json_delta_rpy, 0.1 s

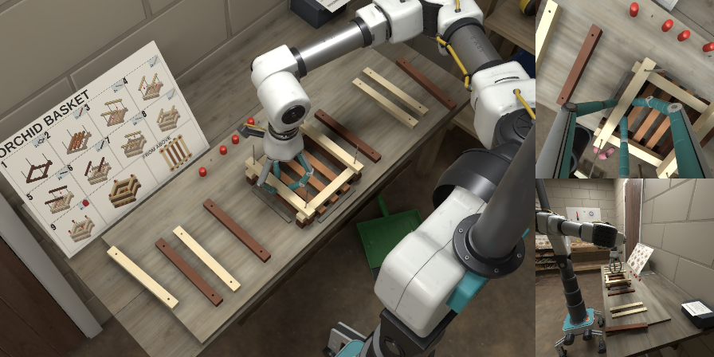R 419 -83 82, 1 2 -100, 1 -100 -1, 32, tips 0 -23 199, 19 10 200, -20 10 199. Base. Camera -75 430 1264, 38 -36 -85, -70 -71 -1

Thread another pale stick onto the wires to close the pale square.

{"arm": {"position": {"x": -0.4, "y": -2.2, "z": 6.8}, "grip": 0.24, "middle": {"middle_x": -0.1, "middle_y": 1.1, "middle_z": 0.0}}}
